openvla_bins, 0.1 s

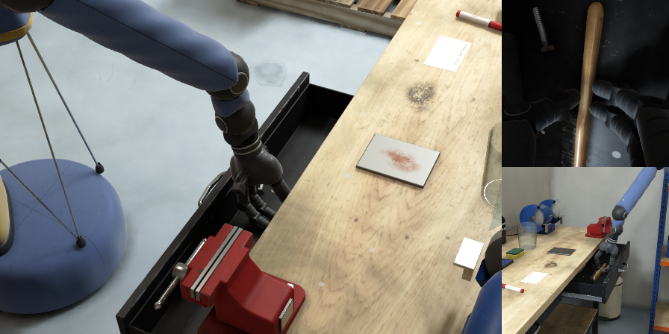R 49 106 1581, 30 78 54, -83 -6 55, 13, tips 0 -18 177, 15 18 178, -15 17 178. Camera 1927, -4 -72 -69

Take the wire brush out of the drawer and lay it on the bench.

128 128 128 128 128 128 0 128 135 125 128 122 126 128 124 126
